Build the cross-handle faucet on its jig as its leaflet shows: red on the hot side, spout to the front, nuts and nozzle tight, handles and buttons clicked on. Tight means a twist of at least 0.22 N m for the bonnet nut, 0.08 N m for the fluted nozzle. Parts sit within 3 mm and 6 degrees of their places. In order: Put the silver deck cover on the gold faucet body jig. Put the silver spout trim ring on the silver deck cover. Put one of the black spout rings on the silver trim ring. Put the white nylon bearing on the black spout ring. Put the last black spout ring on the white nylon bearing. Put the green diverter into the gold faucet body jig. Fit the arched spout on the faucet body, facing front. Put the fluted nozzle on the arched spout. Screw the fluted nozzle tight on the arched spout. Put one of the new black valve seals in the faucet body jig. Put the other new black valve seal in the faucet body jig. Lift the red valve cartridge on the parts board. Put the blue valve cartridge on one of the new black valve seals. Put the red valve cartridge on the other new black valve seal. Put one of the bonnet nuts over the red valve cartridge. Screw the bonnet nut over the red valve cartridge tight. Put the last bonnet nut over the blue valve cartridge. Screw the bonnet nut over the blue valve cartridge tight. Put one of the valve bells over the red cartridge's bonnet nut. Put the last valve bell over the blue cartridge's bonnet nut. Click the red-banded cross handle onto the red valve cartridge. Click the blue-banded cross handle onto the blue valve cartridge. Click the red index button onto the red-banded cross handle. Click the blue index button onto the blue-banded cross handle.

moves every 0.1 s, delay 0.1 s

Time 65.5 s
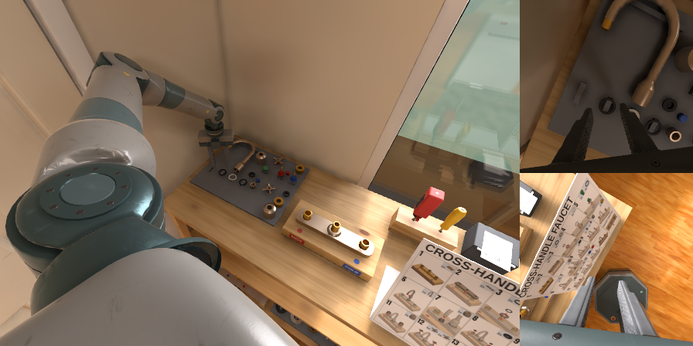C548 R622603250500600500478500402040e648537168 L459687432500600500600500504046e423563378 E547548

L500500499501501500496
L500505499505505500500
L500511498511509499500
L500516497516512499500
L501519496518514498500
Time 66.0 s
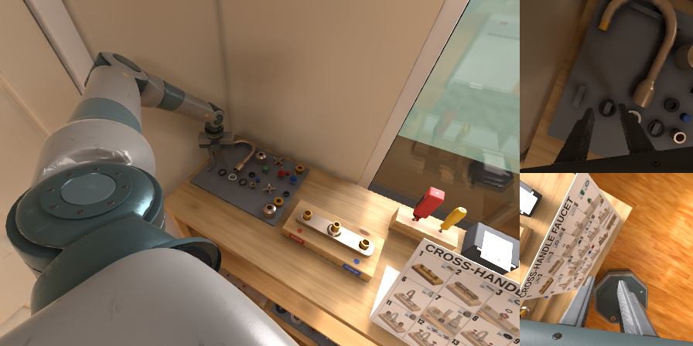C548 R622603250500600500478500402040e648537168 L459689432500600507600500498042e422563377 E547548

L502522497515512497500e492510495
L503525497510508498500
L502521498505504498500
L501515498
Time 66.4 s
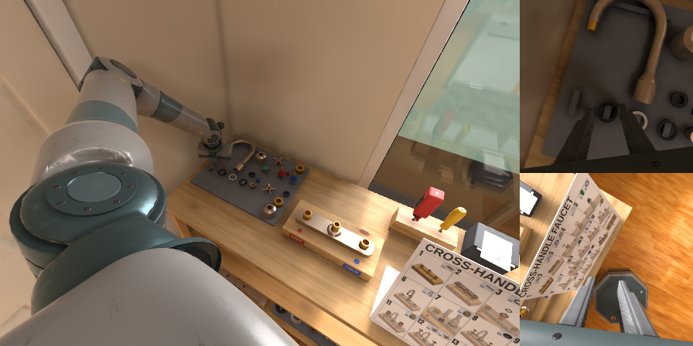C548 R622603250500600500478500402040e648537168 L460696431504598521599499486042e419565376 E547548

hold
L500502498501500500500
hold
hold
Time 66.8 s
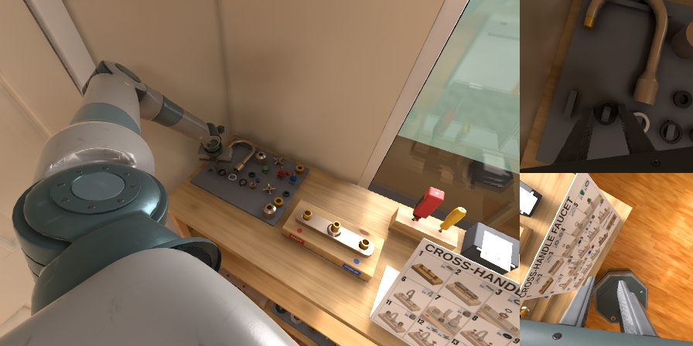C548 R622603250500600500478500402040e648537169 L460699432505597523599498485042e420568376 E547548

hold
L499501498500500500494
hold
hold
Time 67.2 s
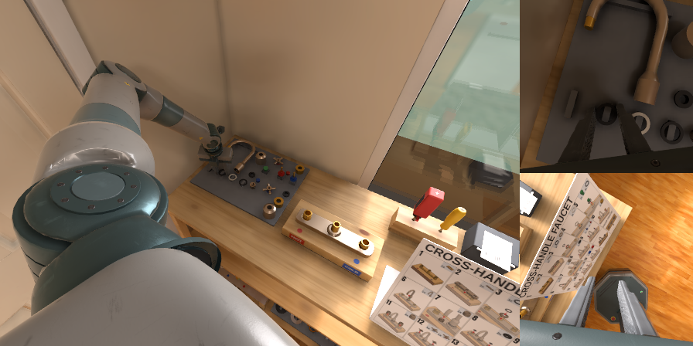C548 R622603250500600500478500402040e648537169 L460699432504597523599499485036e420568376 E547548

hold
hold
L500500498499500499492
hold
hold
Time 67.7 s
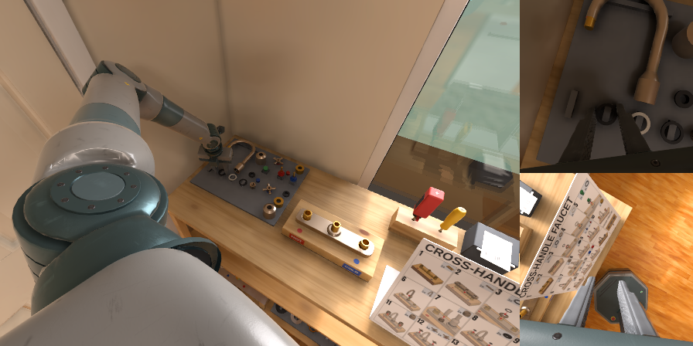C548 R622603250500600500478500402040e648537169 L460699432504597523599499485035e420568376 E547548

L501501499500500500500
L501498499500500500492
L501495499
L500486499
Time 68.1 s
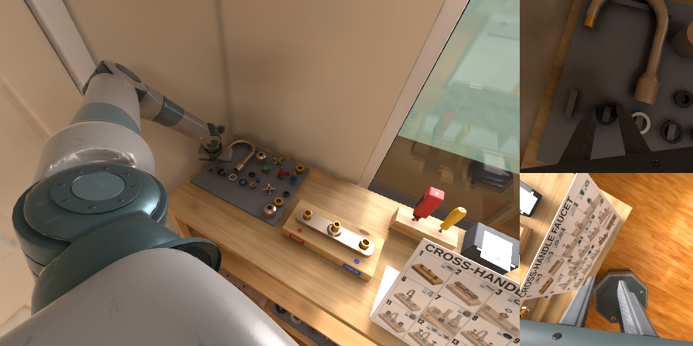C548 R622603250500600500478500402040e648537169 L460699432504597523599499485035e420568376 E547548

L499473499
L499470498
L500477498
hold
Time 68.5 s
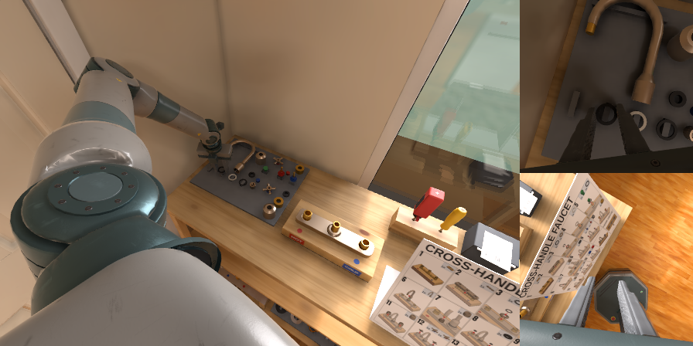C548 R622603250500600500478500402040e648537168 L460693431505597523599499485035e416565374 E547548

L501495499
hold
hold
hold
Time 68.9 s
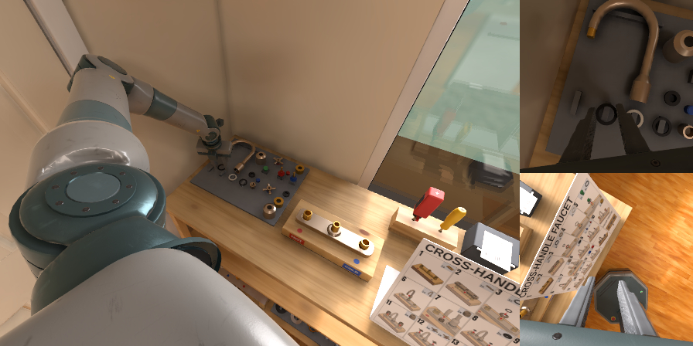C548 R622603250500600500478500402040e648537168 L460691431505597523599499485035e415563374 E547548

hold
hold
L500498498
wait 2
L500498498
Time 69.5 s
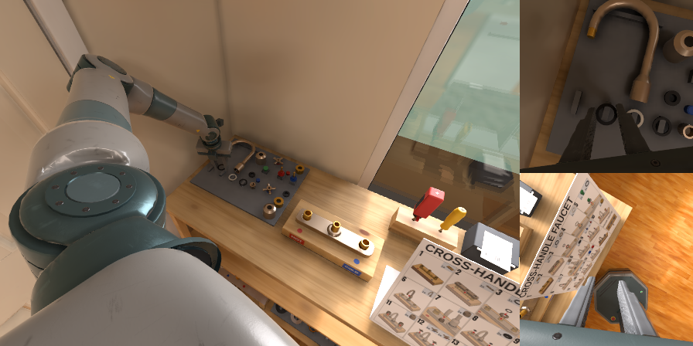C548 R622603250500600500478500402040e648537168 L460690431505597523599499485035e415563374 E547548

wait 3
L499500488496500501500
L499503476491500502500
L498505463487500502500
L498506457484500503500
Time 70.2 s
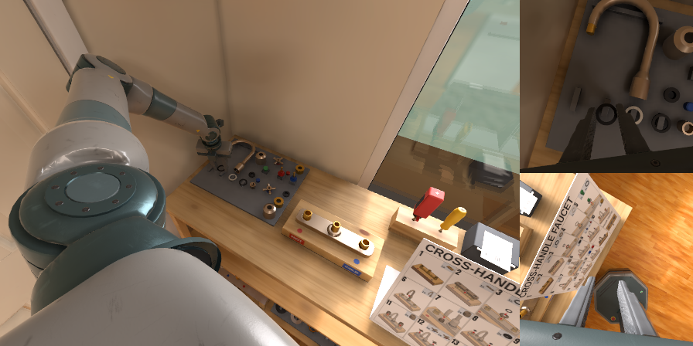C548 R622603250500600500478500402040e648537168 L460691429504598520599499485035e415563374 E547548

L498505459485500503500
L498504466487500502500
L499508478
L499513488495500501500
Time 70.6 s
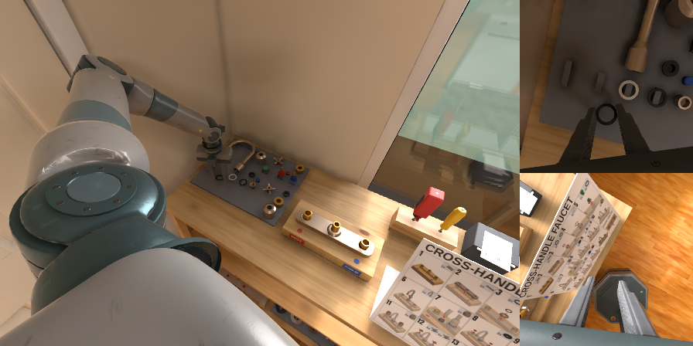C548 R622603250500600500478500402040e648537168 L459693418501600506599500486035e415564374 E547548

L500517495
L500517497499500500515
L500512499
L499506498501500500500
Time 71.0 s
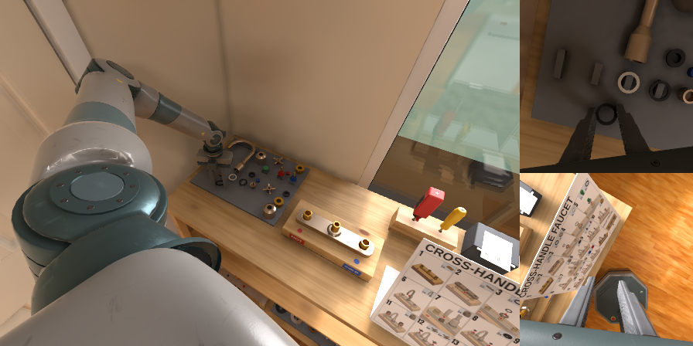C548 R622603250500600500478500402040e648537168 L459698414500600500599500485040e418566375 E547548

L500501499
hold
hold
hold
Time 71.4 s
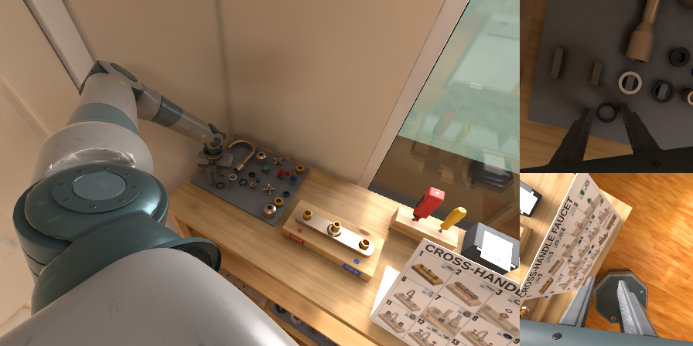C548 R622603250500600500478500402040e648537168 L459699414500600500599500485050e419567375 E547548

hold
hold
hold
L500499500
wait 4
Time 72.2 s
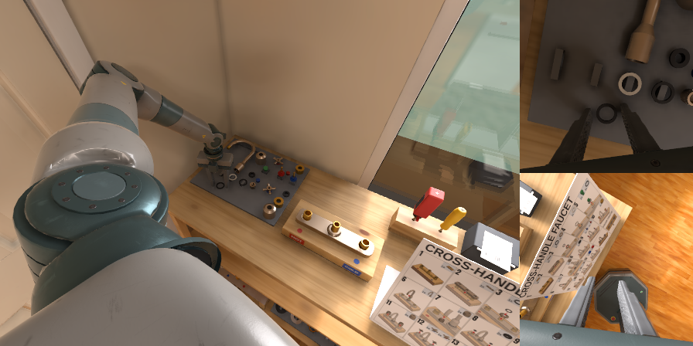C548 R622603250500600500478500402040e648537168 L459700414500600500599500485050e419567375 E547548

L500490498
L500481498
L500472499
L500468498500500500496
L499469498
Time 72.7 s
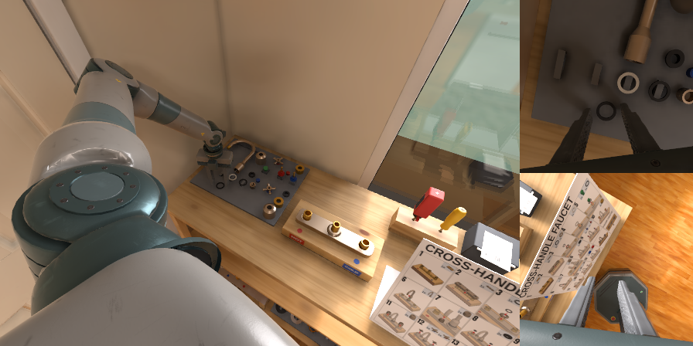C548 R622603250500600500478500402040e648537168 L459696414500600501599500485050e416565374 E547548

L500474498499500500500
L500482498
hold
hold
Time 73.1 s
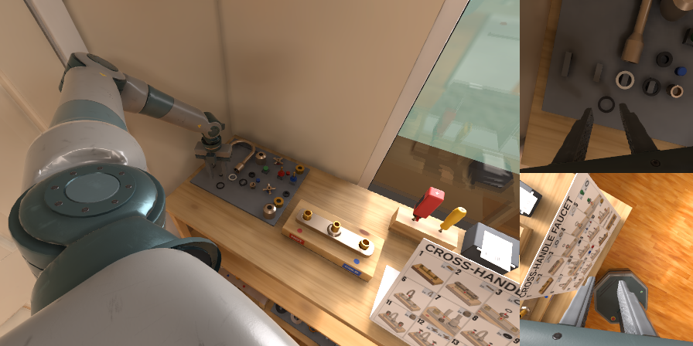C548 R622603250500600500478500402040e648537168 L459687414500600500599500485046e412562373 E547548

hold
hold
L500507499
L500516499e514505507
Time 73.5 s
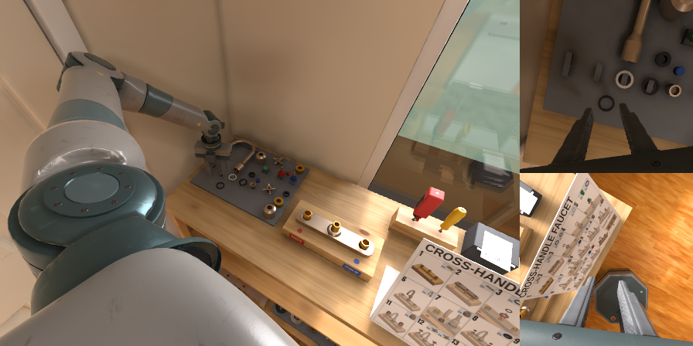C548 R622603250500600500478500402040e648537168 L459686414500600500599500485046e412561372 E547548

L499525498
L499528499501499500500
L500526498
L499523499
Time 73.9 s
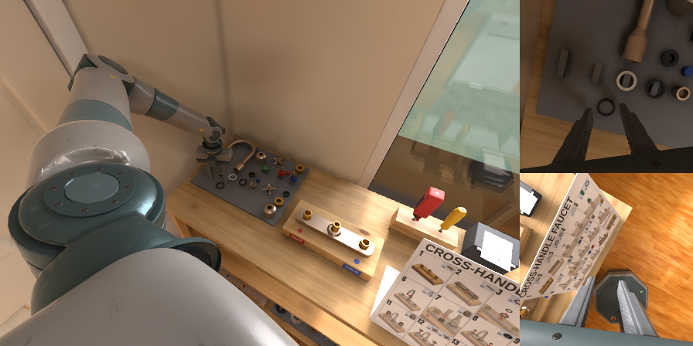C548 R622603250500600500478500402040e648536168 L459694414500600500599500486046e416563374 E547548

L499517498
L499511499
L500506498
hold
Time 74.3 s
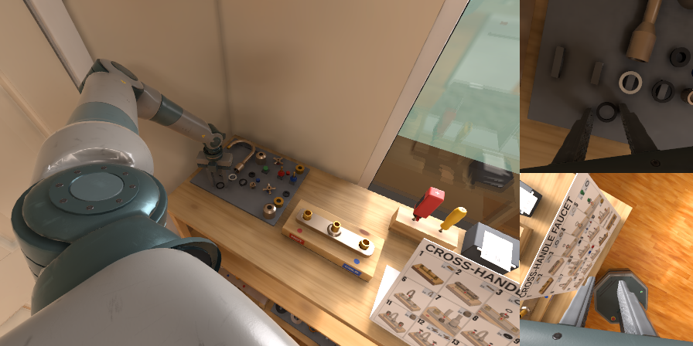C548 R622603250500600500478500402040e648536168 L459699414500600500599500486046e419566375 E547548

hold
hold
L500501499
L500500499500500500493
hold
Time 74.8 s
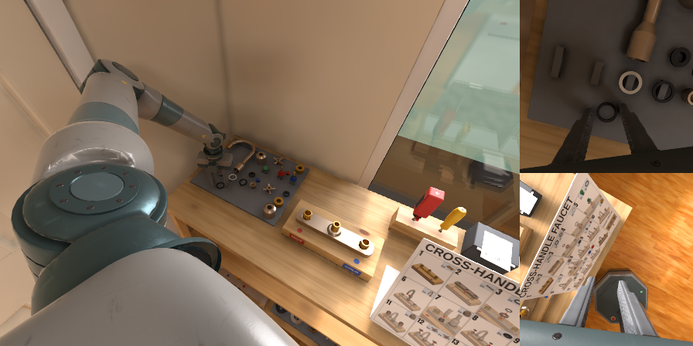C548 R622603250500600500478500402040e648537169 L459699414500600500599500486046e419567376 E547548

hold
hold
L500500499500501500497
hold
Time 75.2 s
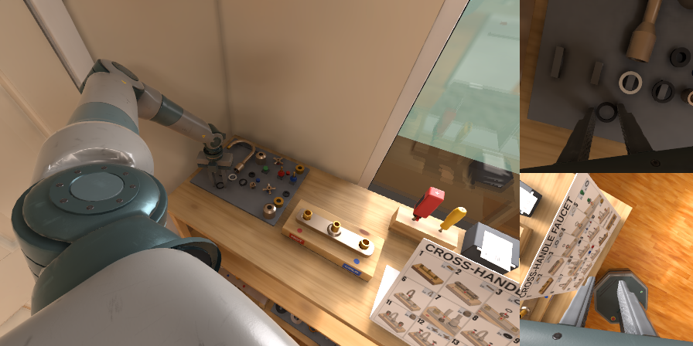C548 R622603250500600500478500402040e648537169 L459699414500600500599500486036e419567376 E547548

L500500499500500500490
L500500499500500500490
L500499499
L500496499
L500491499
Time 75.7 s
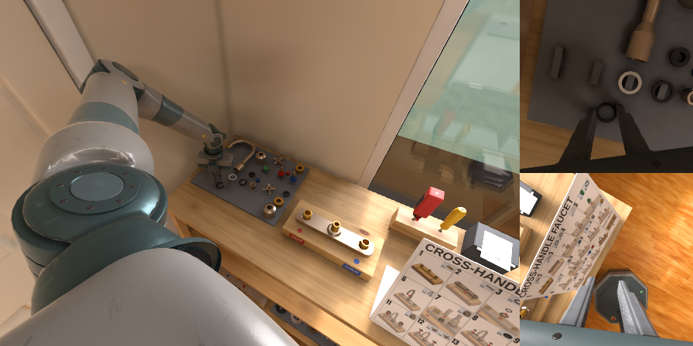C548 R622603250500600500478500402040e648536169 L459699414500600500599500486035e419567376 E547548

L500479499
L500470499
L500472498
hold
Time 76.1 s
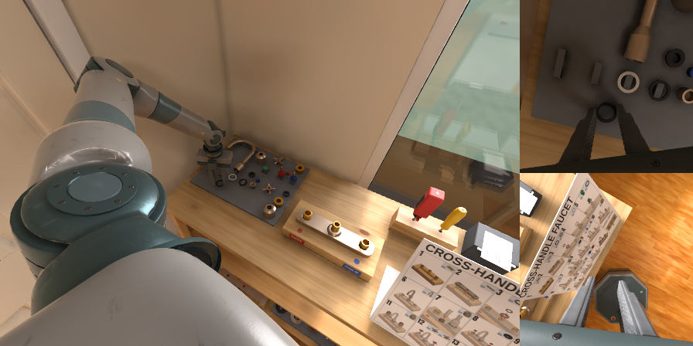C548 R622603250500600500478500402040e648536168 L459695414500600500599500486035e417564374 E547548

hold
hold
hold
hold
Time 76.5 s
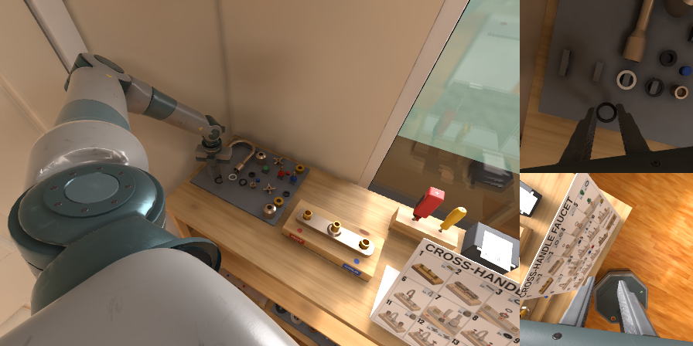C548 R622603250500600500478500402040e648536168 L459691414500600500599500486035e414563374 E547548

L514495491
L529492482
L547488472
L558486466e521499510
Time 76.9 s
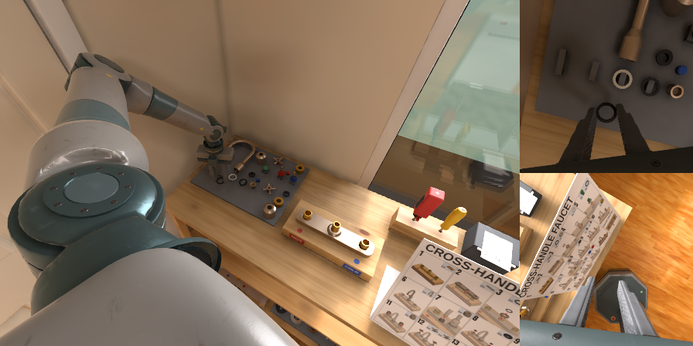C548 R622603250500600500478500402040e648536168 L461691413500600500599500486035e415562374 E547548

L564485462e526499512
L566485461e532500514
L566485460e535502514
L566485460e538502514
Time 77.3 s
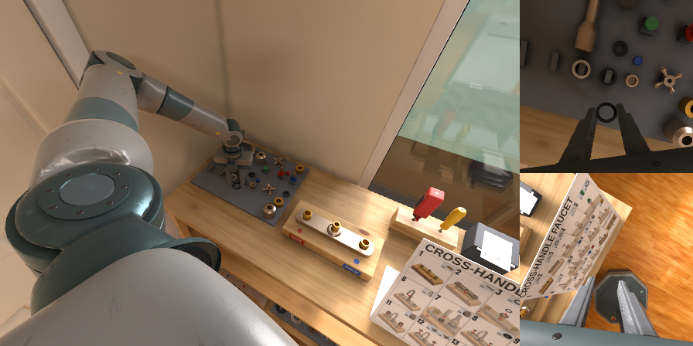C548 R622603250500600500478500402040e648537168 L478687403500600500599500486035e421562377 E547548

L566484460e543504514
L566484461e547502514
L566484461e551503513
L566484461e555502512
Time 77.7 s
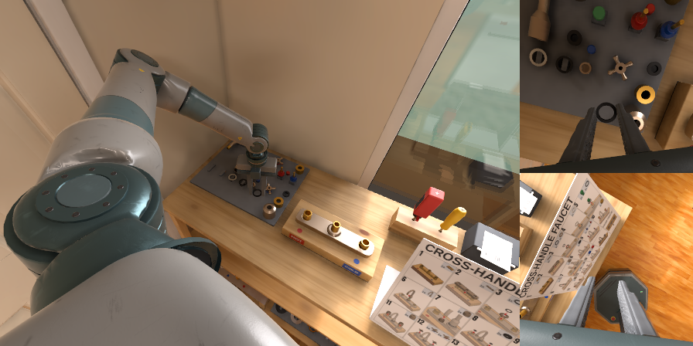C548 R622603250500600500478500402040e648536168 L501682389500600500599500486035e434563381 E547548

L566485460
L566485460
L566485460
L566484460
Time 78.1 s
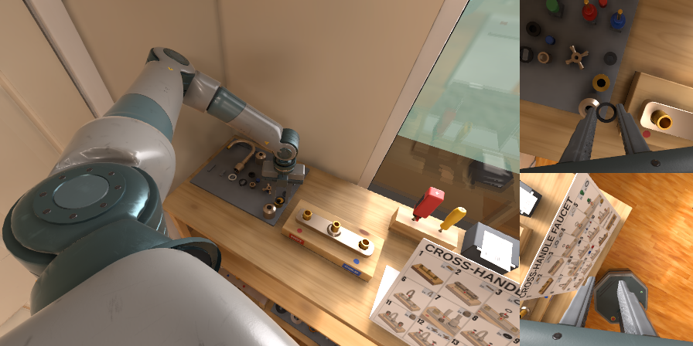C548 R622603250500600500478500402040e647536168 L522677377500600500599500486035e450564385 E547548

L566484461e566501500
L566485461
L566486461
L564489461
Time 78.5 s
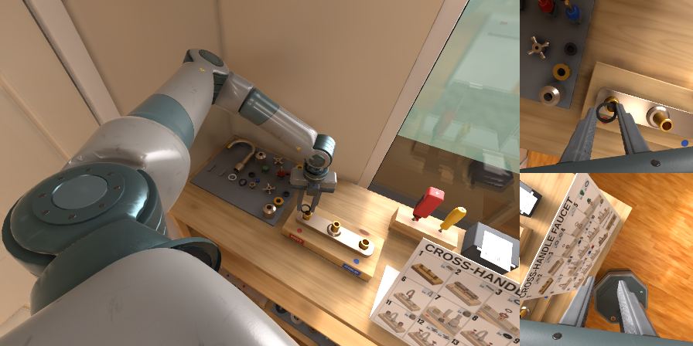C548 R622603250500600500478500402040e647536168 L540673366500600500599500486035e470565385 E547548

L555497467
L543505473501500499500
L526508483
hold
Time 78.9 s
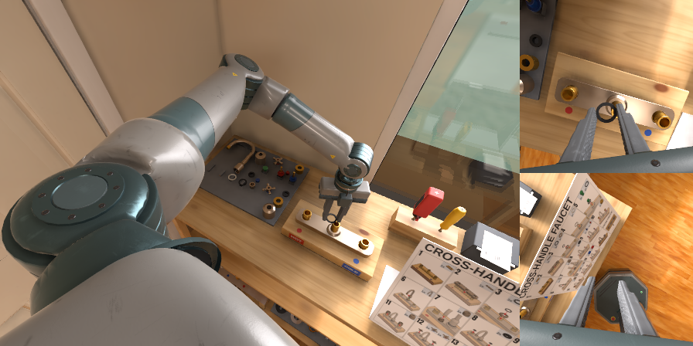C548 R622603250500600500478500402040e647536168 L560671354499600500599501486035e489567382 E547548

hold
hold
hold
hold
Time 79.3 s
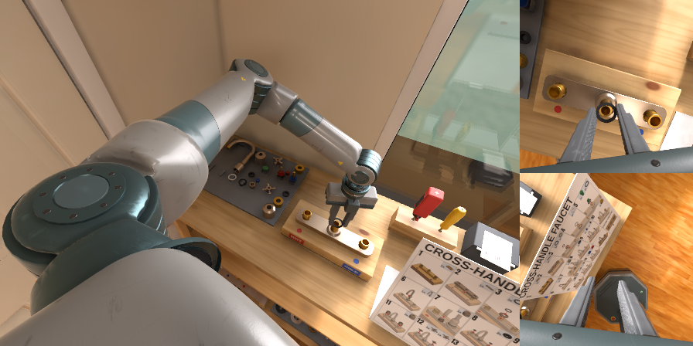C548 R622603250500600500478500402040e647536168 L564673352500600501599500486035e492568380 E547548

hold
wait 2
L498499501
hold
hold
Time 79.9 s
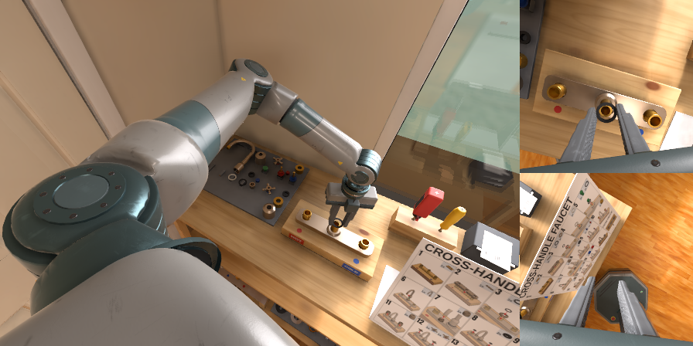C548 R622603250500600500478500402040e647536168 L564673352500600501599500486035e492568380 E547548

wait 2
L499500499499500501500
L499502499
L499506499
L499511499
